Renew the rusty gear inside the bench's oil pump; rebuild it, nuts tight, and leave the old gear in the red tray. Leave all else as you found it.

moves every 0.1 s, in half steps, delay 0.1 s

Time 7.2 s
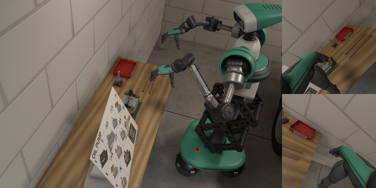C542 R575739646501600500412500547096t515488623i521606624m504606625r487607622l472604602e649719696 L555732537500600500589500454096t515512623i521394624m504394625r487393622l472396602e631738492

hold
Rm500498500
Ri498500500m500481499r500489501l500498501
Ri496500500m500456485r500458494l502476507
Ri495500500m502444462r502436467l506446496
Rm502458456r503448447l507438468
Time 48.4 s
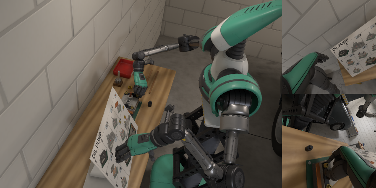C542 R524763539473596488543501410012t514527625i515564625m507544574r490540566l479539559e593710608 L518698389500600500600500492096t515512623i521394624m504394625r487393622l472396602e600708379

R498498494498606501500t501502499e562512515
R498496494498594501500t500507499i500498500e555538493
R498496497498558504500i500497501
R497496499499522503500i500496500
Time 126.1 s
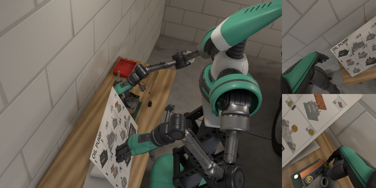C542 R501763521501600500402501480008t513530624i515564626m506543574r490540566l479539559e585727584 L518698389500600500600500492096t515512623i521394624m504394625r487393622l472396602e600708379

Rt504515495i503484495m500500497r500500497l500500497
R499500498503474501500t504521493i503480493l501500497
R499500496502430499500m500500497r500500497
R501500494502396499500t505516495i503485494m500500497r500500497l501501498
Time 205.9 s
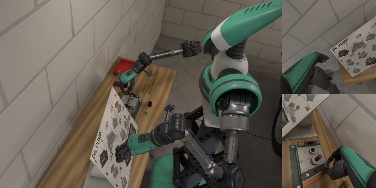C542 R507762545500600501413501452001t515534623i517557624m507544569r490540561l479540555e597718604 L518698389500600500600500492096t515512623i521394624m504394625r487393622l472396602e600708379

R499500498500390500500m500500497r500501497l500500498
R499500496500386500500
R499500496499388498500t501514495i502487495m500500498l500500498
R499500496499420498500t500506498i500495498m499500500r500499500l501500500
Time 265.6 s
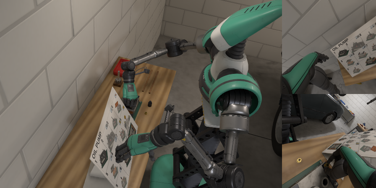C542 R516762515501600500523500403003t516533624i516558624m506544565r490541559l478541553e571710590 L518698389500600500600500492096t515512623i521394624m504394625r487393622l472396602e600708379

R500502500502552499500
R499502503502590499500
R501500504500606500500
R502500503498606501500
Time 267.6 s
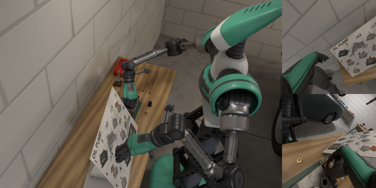C542 R516762515501600500523500403003t515533624i516559624m507543566r490541558l478541553e571709591 L518698389500600500600500492096t515512623i521394624m504394625r487393622l472396602e600708379

Rl501500500
Ri500501500
Ri500499500
Rt500501500
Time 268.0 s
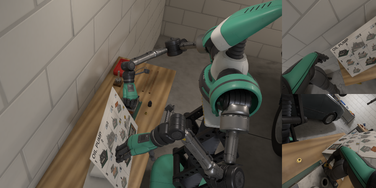C542 R516762515501600500524500403005t515532624i516560624m507543566r490542559l479541553e570709590 L518698389500600500600500492096t515512623i521394624m504394625r487393622l472396602e600708379

R500500500500504500500
R500500500502536499500t500502500
R499500503502574499500
R501500504500596500500
R502500503499602503500
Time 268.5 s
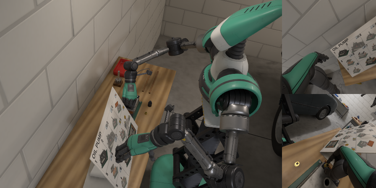C542 R516763515501600501500501400004t514532624i516560624m507543566r490542559l479541553e574709594 L518698389500600500600500492096t515512623i521394624m504394625r487393622l472396602e600708379

R501500502501602502500
R500498500498598501500t501502500i500501501m499500509r500499507l500498506
R498498501498566501500t502509498i501494499m499500507r500499506l500498505
Rt502516495i502487495m500501502r500500502l500500502
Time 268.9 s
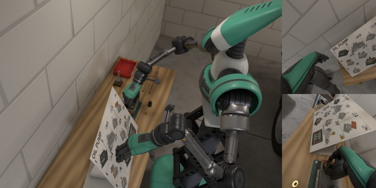C542 R516762516501600501435501424004t514532624i516561625m507543567r490541560l479540554e582711601 L518698389500600500600500492096t515512623i521394624m504394625r487393622l472396602e600708379

Rt503519493i503484493m500500497r500500497l501501498
R499500498501496502500t502519493i503485494
R501500497500464500500m500500497r500500497l501501498
R501500497502428499500m500500497r500500497l500500498
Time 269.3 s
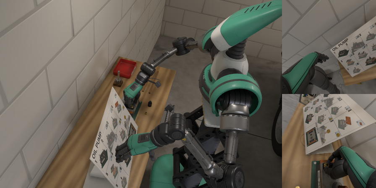C542 R516762516500600500427500432001t515535624i517557624m506543569r490541561l479540556e583712601 L518698389500600500600500492096t515512623i521394624m504394625r487393622l472396602e600708379

R501500497500406500500m500500497l500500498
R499500496500400500500i501485494m500500497r499501497l500500498
R501500497499398498500
R502500496499402498500t503515495i501488496l500500499
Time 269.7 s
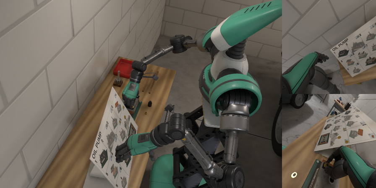C542 R516762516500600501476501403000t514535624i517557624m506543566r490541558l479540553e577708598 L518698389500600500600500492096t515512623i521394624m504394625r487393622l472396602e600708379

R501500497497434499500t501506499i501496499m500500501r500500501
R501500497500470500500t499500500i501501500r501499501l500500501
Rt499500500i501502500
R502502499500502500500t499500499i501502500
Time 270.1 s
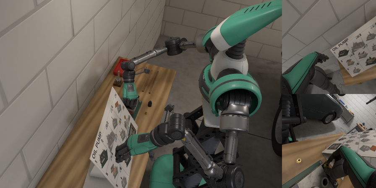C542 R516762515501600500523500403002t515533624i517558624m506543566r490541558l478540553e570708591 L518698389500600500600500492096t515512623i521394624m504394625r487393622l472396602e600708379

R500502500500540500500
R499502503500582500500
R501500504501604502500i500499500
R502500503500606500500e553518537
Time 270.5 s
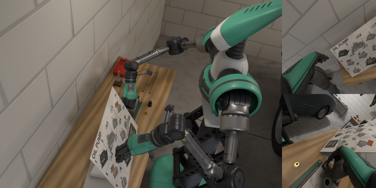C542 R516763515501600501497501400004t514532624i518560624m506543566r491540558l478541553e574708595 L518698389500600500600500492096t515512623i521394624m504394625r487393622l472396602e600708379

R501498502500606500500e550532518
R499500503500606500500t502499500i498502500m500500506r499500505l501499504
R498498501499578503500t503507499i499496499m500500507r499500507l501499505
Rt502510498i499492498m500500503r499501503l500499502
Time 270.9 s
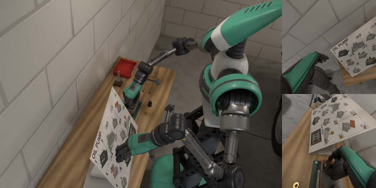C542 R516762516502600501431502428004t514532624i517560625m506543567r491540559l479540554e583713600 L518697389500600500600500492096t515512623i521394624m504394625r487393622l472396602e600708379

R498500501501508502500t501505499i500496499m500501499r500501499l500500499
R498500501t501507498i500496499
R500500500502470499500t501508498i501495499m500500498r500500498
R499500498502428499500t501509497i501494498m500500498l500501499
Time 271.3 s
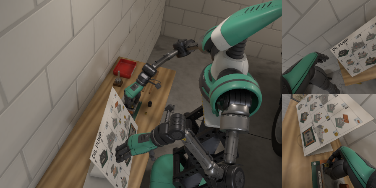C542 R516762516500600500420500440002t515534624i516558624m506544570r490541562l479540556e585715599 L518698389500600500600500492096t515512623i521394624m504394625r487393622l472396602e600708379

R499502498500400500500t501510497i501492497m500500498r500501498l500501498
R499500498498394501500t501512497i502490497m500500498
R501500497497394499500i502490497m500500498r500501498
R501500497499392498500t501513496i502489496m500500498l500500499
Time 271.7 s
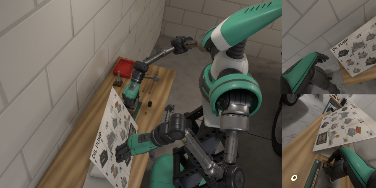C542 R516762516500600501467501405001t515534624i516558624m507544568r490542560l478541554e579710599 L518698389500600500600500492096t515512623i521394624m504394625r487393622l472396602e600708379

R501500497499414498500t500506498i500495498m500500499
R501500497499456498500t500500499i499500500m500500501r500500501l500500501
R501502497500486500500t500499500i500501500l500500501
R502500499t500499500i500502500
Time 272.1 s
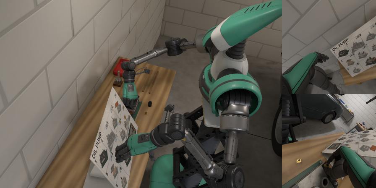C542 R516762515501600500523500403003t516533624i516558624m507544566r490542559l478541553e571708591 L518698389500600500600500492096t515512623i521394624m504394625r487393622l472396602e600708379

R501500502502526499500t499500500
R499502503502570499500
R499502503500600500500
R502500503498608501500
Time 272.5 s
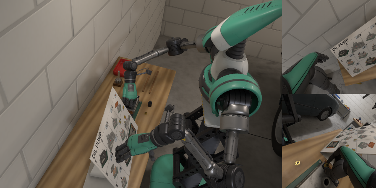C542 R516763515501600502503502400005t515532624i516560624m507544567r490542560l478541554e574709594 L518698389500600500600500492096t515512623i521394624m504394625r487393622l472396602e600708379

R503498501498608501500e552528526
R501500502500610500500t501501499
R498498501500588500500t501506498i500497499m500499506r500498505l501499505
R498498501499548503500t501507499i500496499m500499504r500499503l501499503
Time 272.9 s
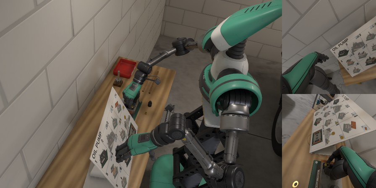C542 R517762516501600501434501425005t515532624i516560625m507544567r490542560l478541554e584714600 L518698389500600500600500492096t515512623i521394624m504394625r487393622l472396602e600708379

R498500501501514502500m500500502l501499501
Rt501507499i501496499m500501498r500500498l500500498
R499500498500476500500t501508498i501495499r500500498
R501502497500436500500t501509497i501493498m500500497r500501498l500501498
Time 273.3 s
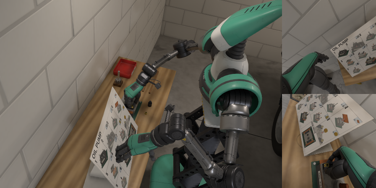C542 R516762516501600500420501440002t515534624i516559624m507544571r490541563l479539557e585716599 L518697389500600500600500492096t515512623i521394624m504394625r487393622l472396602e600708379

R499502498500404500500t501511497i501492498r500501498
R499502498500392500500t501512496i501491497m500500497l500501498
R499500496499388498500t501513496i502490496r500500498
R499500496499388498500t500514496i502488496m500500498
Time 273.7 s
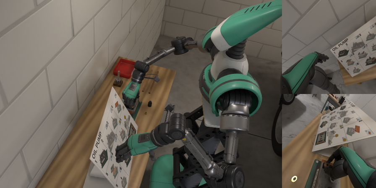C542 R516762516500600501464501407001t516535624i516558624m507544568r490542560l478541554e580710599 L518698389500600500600500492096t515512623i521394624m504394625r487393622l472396602e600708379

R501500497497410499500t500507498i501494498m500500499
R501500497497452499500t500500499i500501500m500500501r500500501l500500501
R501500497500484500500t500499500i500502500
Rt500499500i500502500
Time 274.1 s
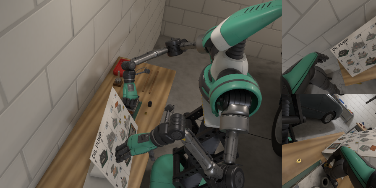C542 R516762515500600500523500403002t516534624i516558624m507544566r490541559l478541554e571709591 L518698389500600500600500492096t515512623i521394624m504394625r487393622l472396602e600708379

Ri499502500
hold
hold
R501502502500542500500
R499502503502582499500
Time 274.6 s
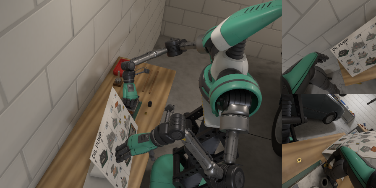C542 R516762515500600501524500403006t516532624i516561624m507544567r490541560l478541555e570709590 L518698389500600500600500492096t515512623i521394624m504394625r487393622l472396602e600708379

R502502503500604500500t499501499
R501500502500606500500
R501498502498608501500t500501499i500499500
R500498500498602501500t500502500i500501501m499499507r500499506l501498505
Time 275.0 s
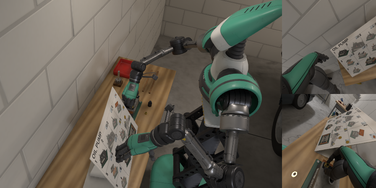C542 R516763516501600501462502408006t515532624i516561624m507544567r490541560l478541555e580710599 L518698389500600500600500492096t515512623i521394624m504394625r487393622l472396602e600708379

R500498500499566503500t501509498i501494498m499499505r500499504l501499503
Rt501515496i502488496m500500501r499500500l501500500
Rt501508498i501494498m500500497r500500497
R497500499500492500500t501509498i501495499m500500497
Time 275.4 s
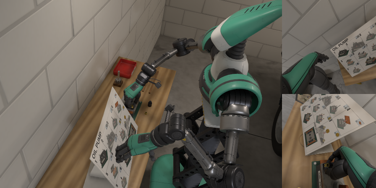C542 R516762516500600500423501436002t515534623i516558624m506543572r490541564l479540557e584714600 L518698389500600500600500492096t515512623i521394624m504394625r487393622l472396602e600708379

R499500498500458500500t501510497i501494498m500500497r500501498l500500498
R499500498500422500500t501512497i501493498r500501498
R499502498500402500500t501513496i501491497m500500497r500501498l500501498e468480487
R498502497499396498500t501514496i501490497m500501498r500501498
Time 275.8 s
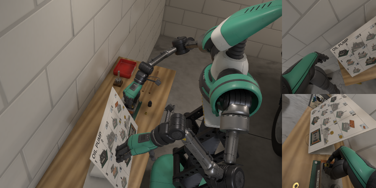C542 R516762516500600501443501418001t515535624i516558624m506543568r490541560l479540555e582711601 L518698389500600500600500492096t515512623i521394624m504394625r487393622l472396602e600708379

R499500496499394498500t501515495i502488496m500501498r499501498l500501498
R499500496499400498500t501512496i502491497r500500499l500500499
R501500497497432499500t500504499i501497499m500499500l500499500
Rt500499500i500501500m500499501r500499501
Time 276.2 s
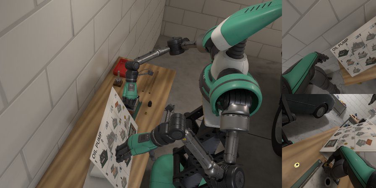C542 R516762516501600501511501401001t516535624i516558624m506544565r490542558l478541553e572709593 L518698389500600500600500492096t515512623i521394624m504394625r487393622l472396602e600708379

R502502499500492500500t499499500i499502500r500500501l500500501
R502502499500504500500
R500502500502544499500
R498502501502586499500i500501500
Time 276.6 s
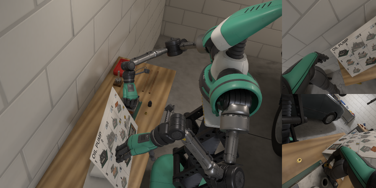C542 R516762515501600500523500403004t516532624i516559624m507543566r490542559l478541554e571709590 L518698389500600500600500492096t515512623i521394624m504394625r487393622l472396602e600708379

R499500503500606500500
R502498503498606501500e552514540
R504500502499608503500e550532518
R501500502501606502500i499502501m500500508r500499507l501498506
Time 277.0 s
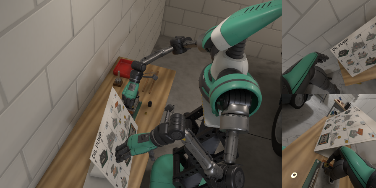C542 R516762516501600501459501409005t515532624i516560624m507543566r490542559l478541554e580710599 L518698389500600500600500492096t515512623i521394624m504394625r487393622l472396602e600708379

R498498501499572503500t501506499i500498500m500500507r500499506
Rt501513496i501490497m500500503r500499502l501499502
Rt501511497i501492497m500500497r500500497l500500498
R499500498502494499500t501506498i500499499
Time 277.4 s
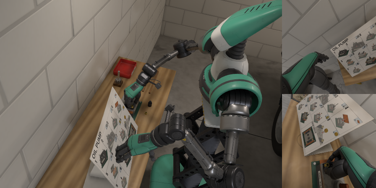C542 R516762516500600500420500440002t515534624i516559624m507543573r490541565l479539559e586716599 L518698389500600500600500492096t515512623i521394624m504394625r487393622l472396602e600708379

R499500498502460499500t501506498i500499499l500501498
R498500497502422499500t501507498i500497499m500501498r500501499
R498500497500398500500t501508498i501496499r500501499l500501499
R498500497497390499500t501509498i501495499r499501498l500501499
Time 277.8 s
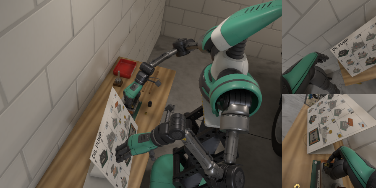C542 R517762516501600502438502421002t515535624i516559624m507543569r490541561l479540556e583713600 L518697389500600500600500492096t515512623i521394624m504394625r487393622l472396602e600708379

R499500496497388499500t501510497i501494498m500500499
R501500494497392499500t501509498i501494499r500500499l500500499
R501500494497424499500t500503499i500498499
Rt500499500i500501500m500500501r501500501l500500501
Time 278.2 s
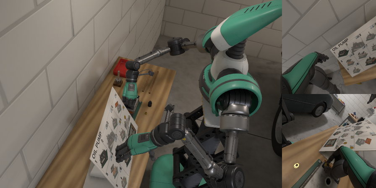C542 R516762516500600501509501400002t516535624i516559624m507544568r490542560l478541554e573710593 L518698389500600500600500492096t515512623i521394624m504394625r487393622l472396602e600708379

R502500499500490500500m500500501l500500501
Rr500500501
hold
hold
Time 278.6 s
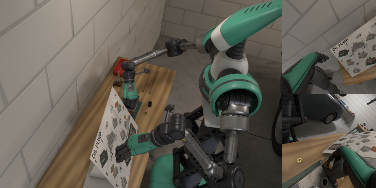C542 R516762515500600501524500403004t516532624i516560624m507544568r491542561l478541555e571709590 L518698389500600500600500492096t515512623i521394624m504394625r487393622l472396602e600708379

R500502500500544500500
R502502499502588499500t499502499
R503500501500610500500t499503499i500499500
R503498501498610501500e556520535
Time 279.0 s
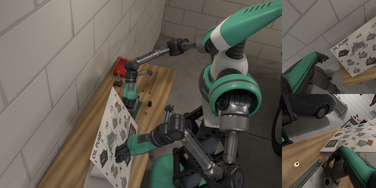C542 R516763515501600502496502400005t515532624i516560624m507544568r490542561l478541555e575710595 L518698389500600500600500492096t515512623i521394624m504394625r487393622l472396602e600708379

R503498501498610501500t501504499e554540513
R500498500498608501500t501502500i499503501m499499506r500499505l501499504
R497498499499574503500t502508498i500495499m499499504r500499504l501499503
Rt502511497i501491497m499500500r499500500l501500500
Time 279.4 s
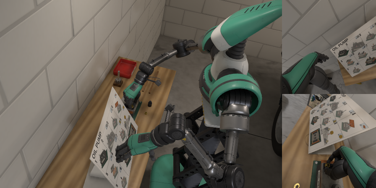C542 R517762516501600501428501430004t514533624i516561624m507544570r490541562l478540556e585716599 L518698389500600500600500492096t515512623i521394624m504394625r487393622l472396602e600708379

Rt501506499i500497499m500500497
R498500501500496500500t501507498i500498499r500500497
R497500499500466500500t501508498i500497499m500500498r500500498l500500498
R499500498502432499500t502510498i501495499m500501498
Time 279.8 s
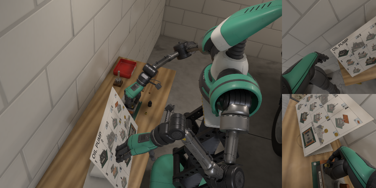C542 R517762516500600500420500440002t514534624i516559624m506543570r490541562l479540556e586718598 L518697389500600500600500492096t515512623i521394624m504394625r487393622l472396602e600708379

R499498498500412500500t501511497i501494498m500501498r500501498
R499500498499404498500t501512497i501492498m500500498l500500499
R498500497497402499500t501513496i502490497m500500498r500501498
R498500497497402499500t501514495m500500498l500501499
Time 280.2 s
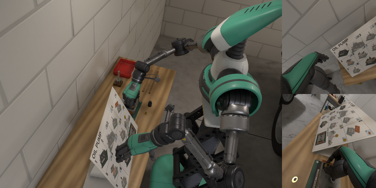C542 R517762516501600501462502407002t515535624i516558624m506544568r490541560l478540554e581712598 L518698389500600500600500492096t515512623i521394624m504394625r487393622l472396602e600708379

R499500496497402499500t501516495i502489496l500501498
R501500497500406500500t501517494i502488495m500500498r500501498
R502498496500430500500t501518494i502487495
R501496497499462498500
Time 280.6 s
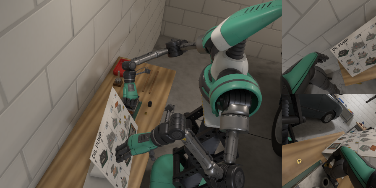C542 R517762516500600501528501404001t515535624i517558624m506544566r490542558l478541553e570710589 L518698389500600500600500492096t515512623i521394624m504394625r487393622l472396602e600708379

R501492497499484498500t501519493i501486495m500501498r500500499l501501499
R501488497
R501486497
R500486500
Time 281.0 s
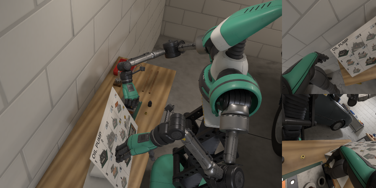C542 R517761515501600500545500411001t514536624i516558624m506545563r490543557l479542552e567709585 L518698389500600500600500492096t515512623i521394624m504394625r487393622l472396602e600708379

R500490500t505518494i503484494r499501499
hold
hold
R516494499500512500500
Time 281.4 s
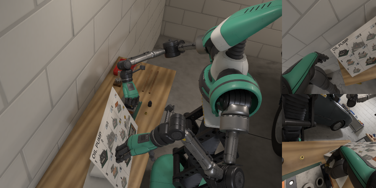C542 R517759515501600501545500411001t514536624i516559625m506545563r490543556l479542551e567709585 L518698389500600500600500492096t515512623i521394624m504394625r487393622l472396602e600708379

R533494495499524498500
R551518493499538498500
R562550493497548499500
R567574492497548499500
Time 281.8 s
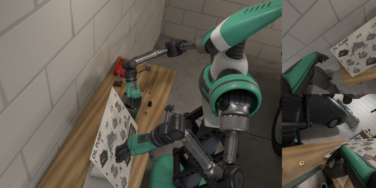C542 R522760514501600500531500405001t515536624i517559625m506545563r489543556l478542551e572711591 L518698389500600500600500492096t515512623i521394624m504394625r487393622l472396602e600708379

R559580492496542498500
R539574494498530497500
R519560497499516498500
R506540498500506500500
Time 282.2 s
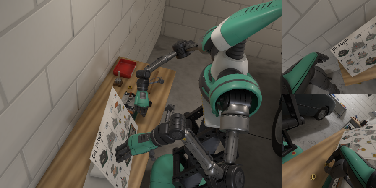C542 R534775513502600498502498400001t515536624i517559625m506545563r489543556l478542551e585717598 L518698389500600500600500492096t515512623i521394624m504394625r487393622l472396602e600708379

R502524499
R500510500
Rt502513495i501488495
Rt500504499i500496499
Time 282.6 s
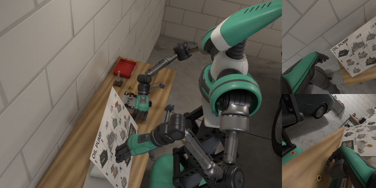C542 R535780512502600498499498400001t515536624i517559625m506545563r489543556l478542551e587719597 L518698389500600500600500492096t515512623i521394624m504394625r487393622l472396602e600708379

Rt500499500i500501500
Ri501501500
Rt500498500i500501500
Rt500497500i500501500
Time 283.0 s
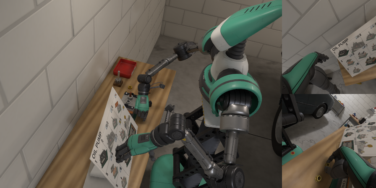C542 R535780512502600498499498400003t514536624i516561625m506545563r489543556l478542551e587719597 L518698389500600500600500492096t515512623i521394624m504394625r487393622l472396602e600708379

Rt501492500i500504500m500500502r500499501l500499501
Rt501491501i500505500m500501504r500500503l500500503
Rt501490501i499505500m500499505r500499504l500499504
Rt501492501i499502500m500498508r501497505l501498506
